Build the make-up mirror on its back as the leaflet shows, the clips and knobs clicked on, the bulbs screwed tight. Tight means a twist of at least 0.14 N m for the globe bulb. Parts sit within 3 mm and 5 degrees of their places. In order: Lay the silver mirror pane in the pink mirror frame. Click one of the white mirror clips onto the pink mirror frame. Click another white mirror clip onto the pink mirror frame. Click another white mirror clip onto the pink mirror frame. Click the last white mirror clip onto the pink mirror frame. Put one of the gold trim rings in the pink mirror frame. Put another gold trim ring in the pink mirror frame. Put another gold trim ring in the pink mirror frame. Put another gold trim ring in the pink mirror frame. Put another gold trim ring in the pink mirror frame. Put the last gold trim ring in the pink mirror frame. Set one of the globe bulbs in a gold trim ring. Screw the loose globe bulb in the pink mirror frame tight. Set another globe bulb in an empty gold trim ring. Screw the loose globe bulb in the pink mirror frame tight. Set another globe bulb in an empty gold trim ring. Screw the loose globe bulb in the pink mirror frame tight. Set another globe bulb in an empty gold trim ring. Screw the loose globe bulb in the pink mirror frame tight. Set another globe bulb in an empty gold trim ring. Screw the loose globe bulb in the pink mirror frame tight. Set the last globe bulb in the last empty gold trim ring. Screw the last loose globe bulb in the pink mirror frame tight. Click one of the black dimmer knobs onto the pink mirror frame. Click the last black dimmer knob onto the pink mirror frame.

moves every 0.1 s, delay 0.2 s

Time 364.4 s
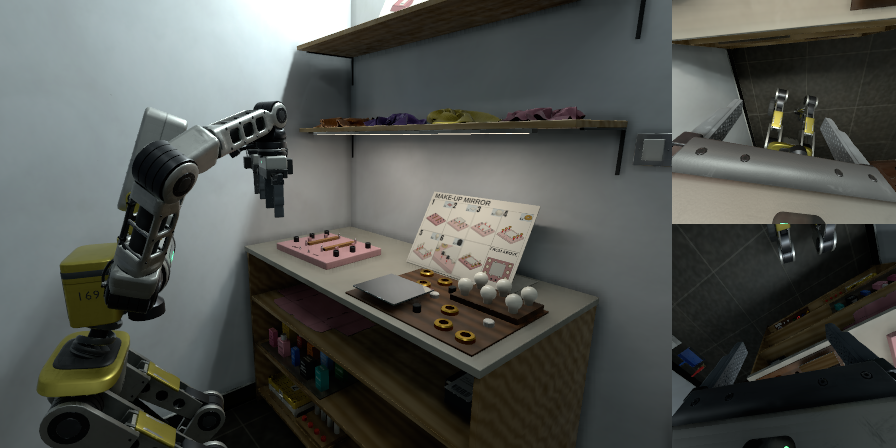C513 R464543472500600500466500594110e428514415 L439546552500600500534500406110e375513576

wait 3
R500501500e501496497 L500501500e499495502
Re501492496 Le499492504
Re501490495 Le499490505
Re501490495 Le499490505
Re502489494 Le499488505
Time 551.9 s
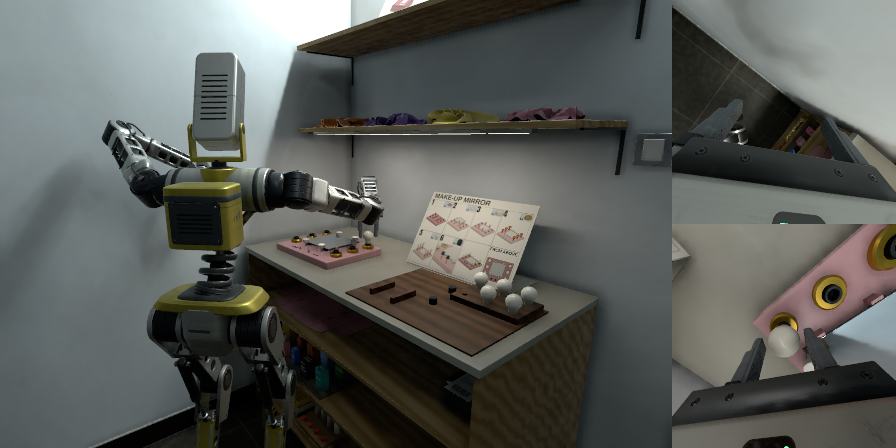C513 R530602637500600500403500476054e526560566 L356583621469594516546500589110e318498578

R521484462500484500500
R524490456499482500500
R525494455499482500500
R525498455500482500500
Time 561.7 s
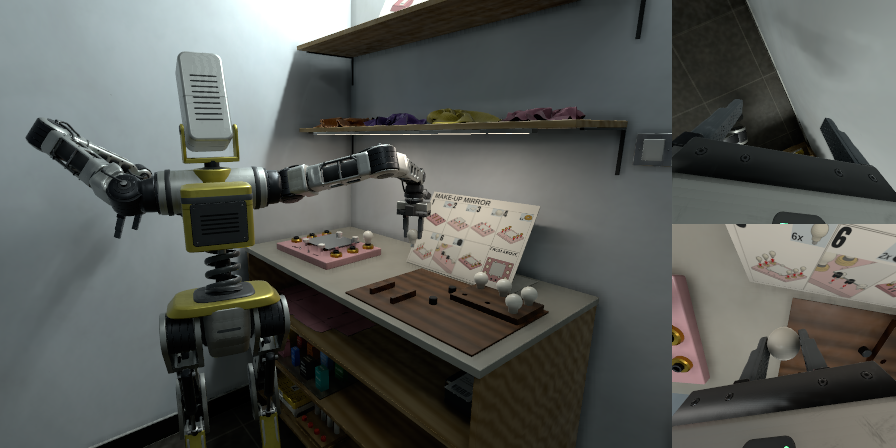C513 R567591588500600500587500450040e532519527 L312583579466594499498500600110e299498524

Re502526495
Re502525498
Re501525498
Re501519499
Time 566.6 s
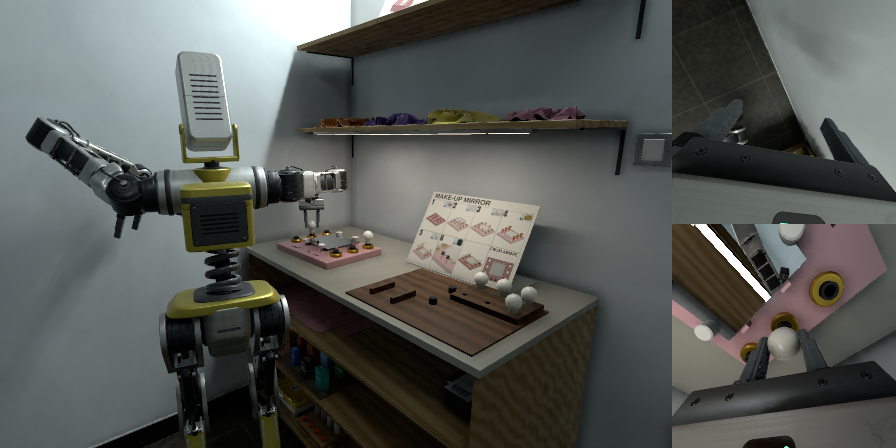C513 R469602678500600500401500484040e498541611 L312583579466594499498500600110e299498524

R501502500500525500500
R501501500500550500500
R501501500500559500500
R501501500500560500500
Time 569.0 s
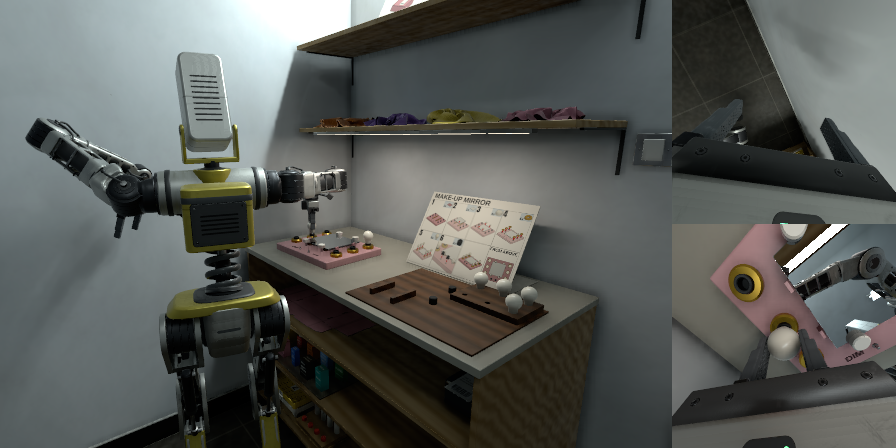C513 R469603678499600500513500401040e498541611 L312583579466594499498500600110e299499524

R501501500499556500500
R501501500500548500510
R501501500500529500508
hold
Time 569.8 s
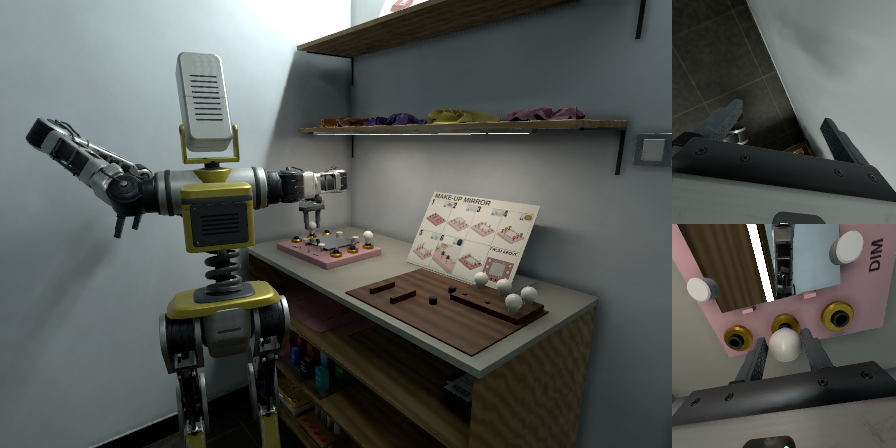C513 R470603677500600500422500437048e498542611 L312583579466594499498500600110e299499524

R500499500500475500500
R500499500499450500500
R500500500499440500500e499496500
R500500500500440501500
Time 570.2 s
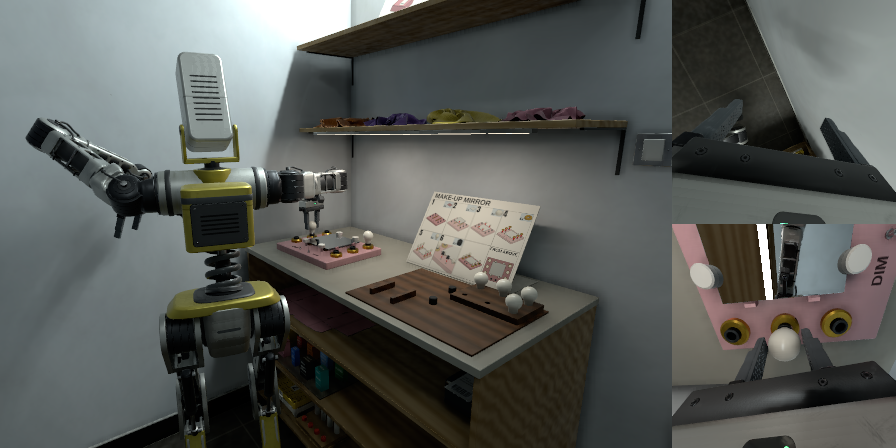C513 R469603678500600500441500420048e498542611 L312583579466594499498500600110e299499524

R500499500500440501500
R500500500500440500500
R500501500500440500500
R500501500500440500500
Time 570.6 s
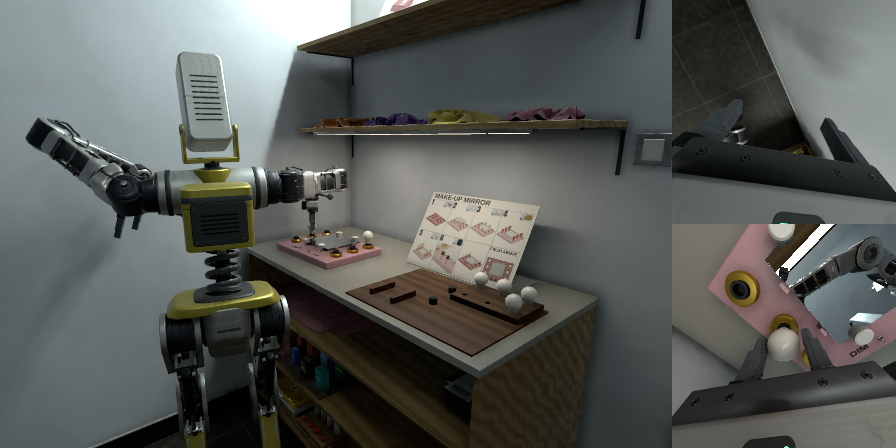C513 R470603677500600500526500403048e498541611 L312583579466594499498500600110e299499524

R500500500500440500500
R500499500500440500500
R500500500500440501500
R500500500500440501500
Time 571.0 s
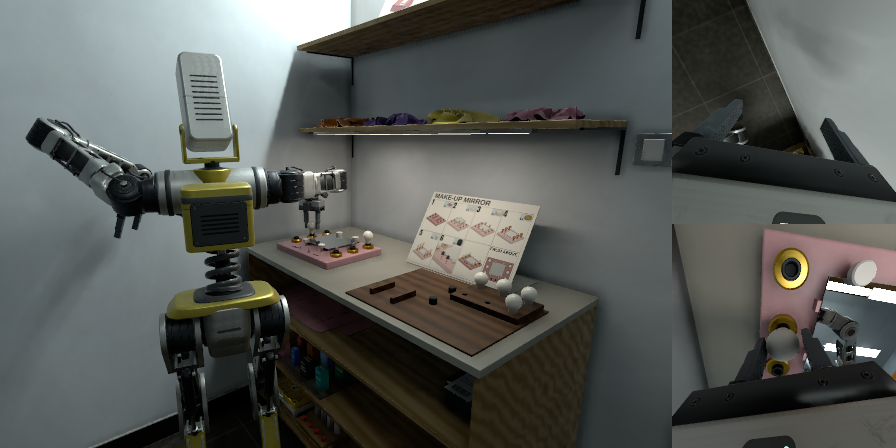C513 R470603677500600500592500460048e498542612 L312583579466594499498500600110e299499524

R500500500500440500500
R500500500500440500500
R500500500500440500500
R500500500500440500500e500497500
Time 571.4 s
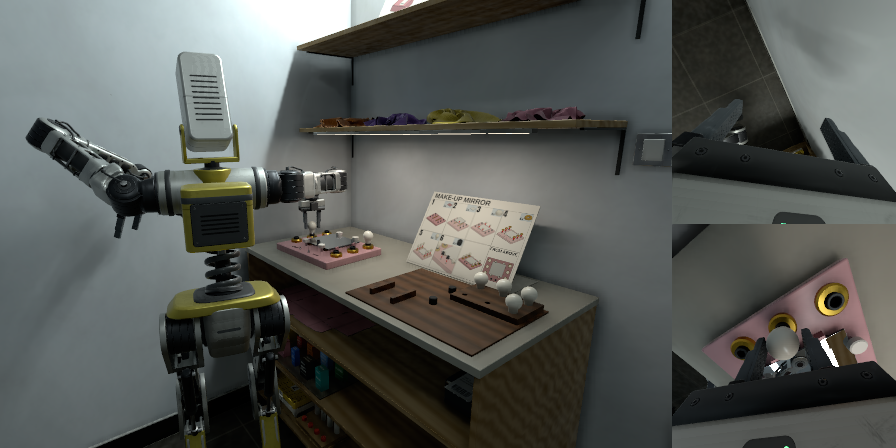C513 R469603677500600500588500547048e498542611 L312583579466594499498500600110e299499524

R500500500500440500500
R500500501500440501500
R500501500500440501500
R500500500500440500500
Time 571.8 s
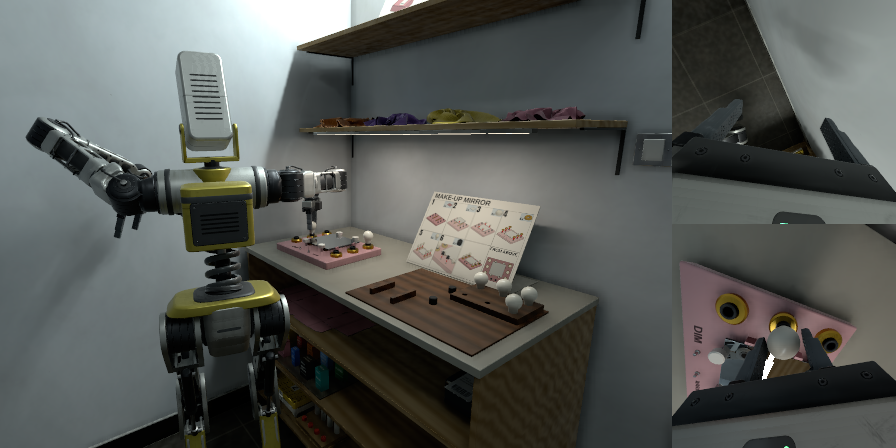C513 R469603677500600500519500598048e498541611 L312583579466594499498500600110e299498524

R500500500500440500500
R500500500500440500500
R500500500500440500500
R500500500500440500500
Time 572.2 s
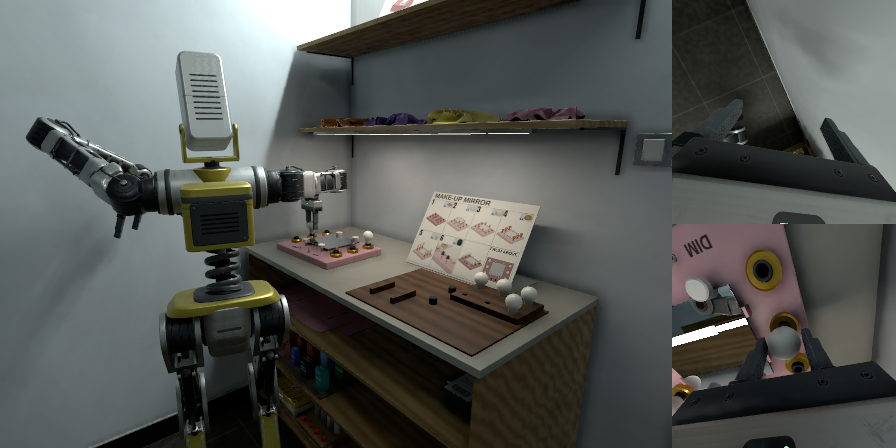C513 R469603678500600500435500576048e498542611 L312583579466594499498500600110e299498524

R500500500500440500500
R500500500500444500500
R500500500500463500500
R500500500500485500496
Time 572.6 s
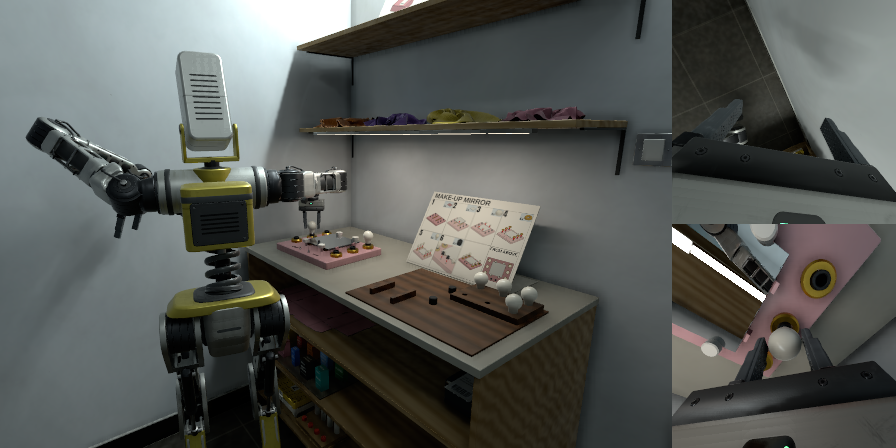C513 R469603678500600500400500497048e498542611 L312583579466594499498500600110e299498524

hold
R500500500500500500496
hold
R501500500500500500496
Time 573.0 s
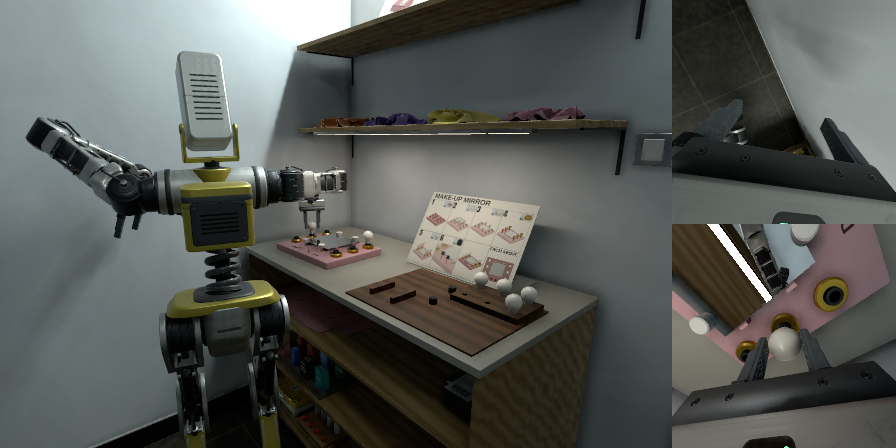C513 R469603677500600500403500474041e498542611 L312583579466594499498500600110e299498524

hold
R501500500500500500496
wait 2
R501500500500525499500e500496500
R501501500500550499500
R501501500500560500500
R501501500500560500500
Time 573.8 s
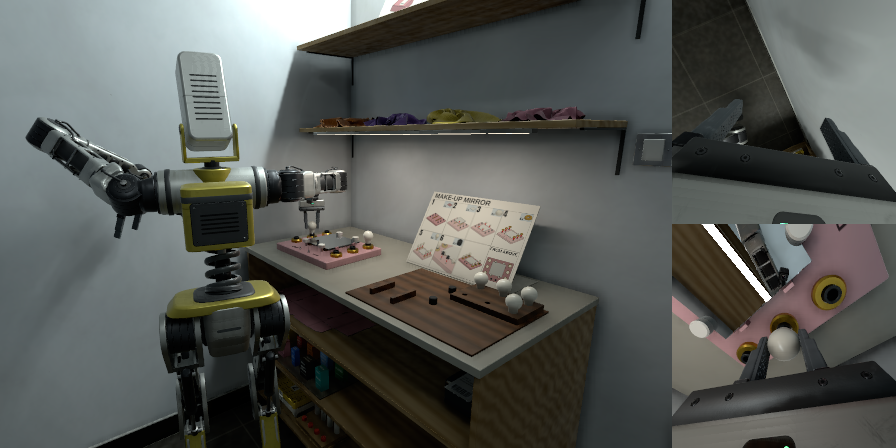C513 R469603677500600500401500487040e498542611 L312583579466594499498500600110e299498524

R501501500500560499500
R501501500500561499500
R501501500500561500500
R501501500499560500500
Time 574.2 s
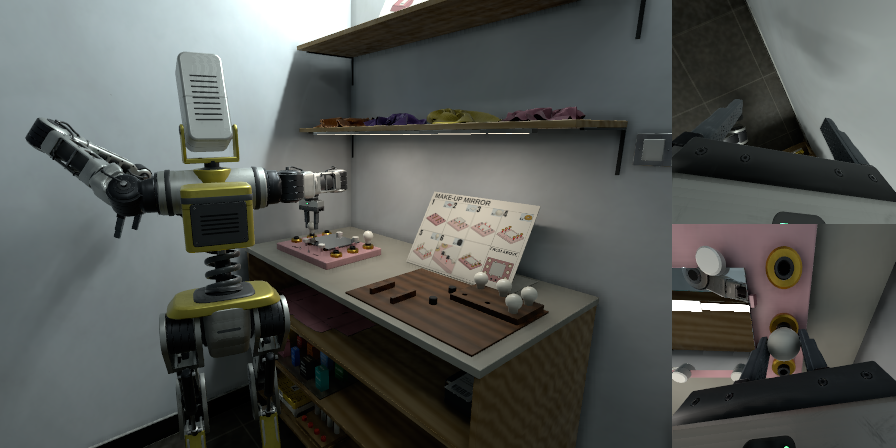C513 R469603677500600500427500569040e498542611 L312583579466594499498500600110e299499524

R502501500499560500500
R502501500500561499500
R502501500500561499500e500497500
R501501500500560500500
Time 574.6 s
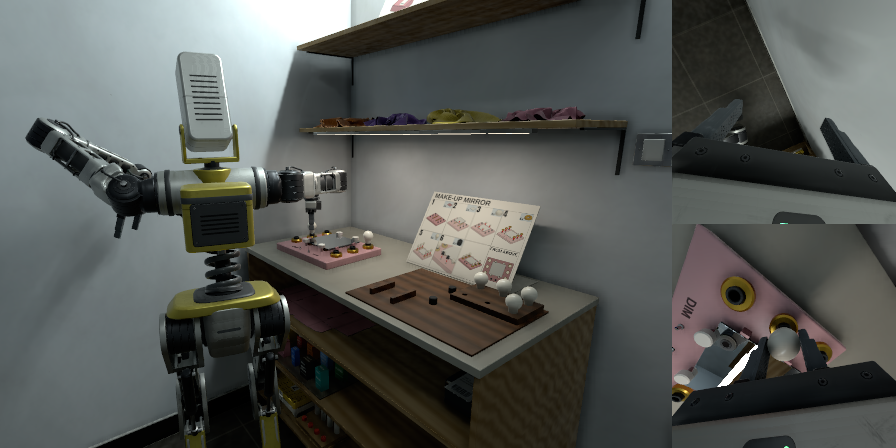C513 R469603678499600500509500600040e498542611 L312583579466594499498500600110e299499524

R501501500500560500500
R501501500499561500500
R501501499499561500500
R501501499500560500500
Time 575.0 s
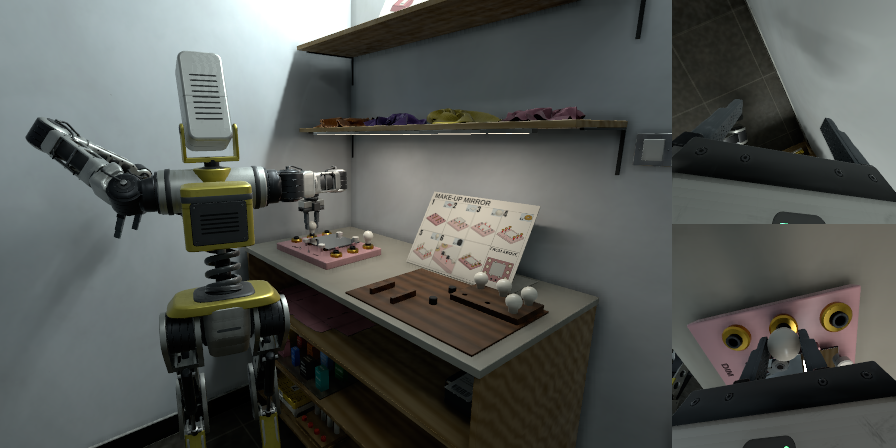C513 R469603678500600501583500555040e498542611 L312583579466594499498500600110e299498524

R501501499500560500500
R501501499499560500500
R501501500499560500500
R501501500500560500500e501497499
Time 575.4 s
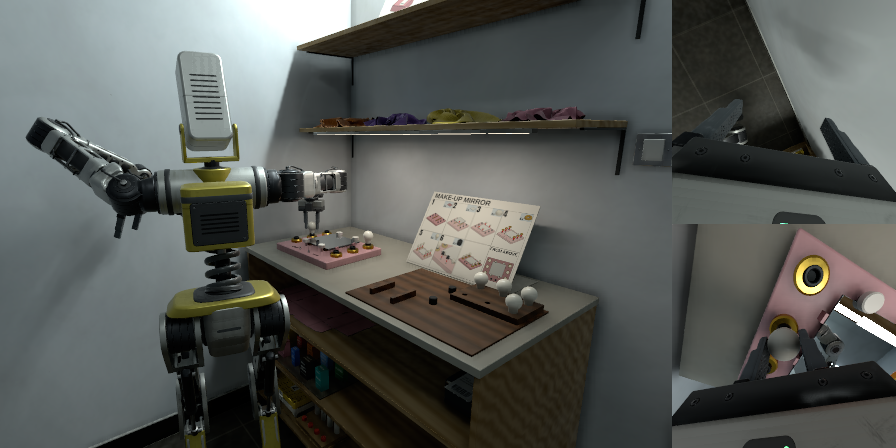C513 R469603678500600501595500469040e498542611 L312583579466594499498500600110e299498524

R501501500500560499500
R501501500500560499500
R501501500500560500500
R501501500500560500500
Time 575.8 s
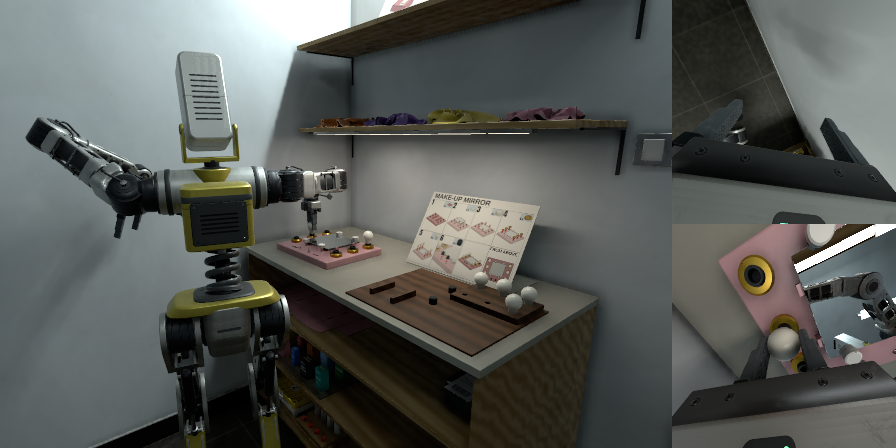C513 R469603678500600500535500406040e497541612 L312583579466594499498500600110e299498524

R501501500500561500500
R501501500500557500500
R501501500500537500500
R501501500500515500510
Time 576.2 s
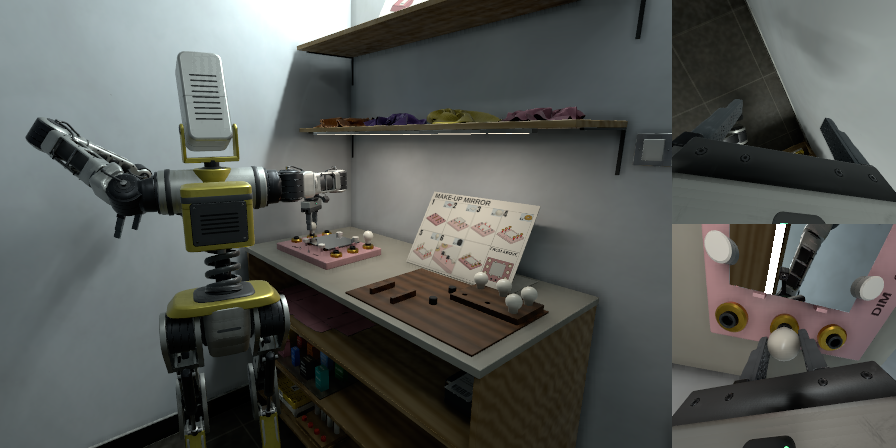C513 R469604678500600500448500414040e498542611 L312583579466594499498500600110e299498524

R501501500500504500508
hold
hold
hold
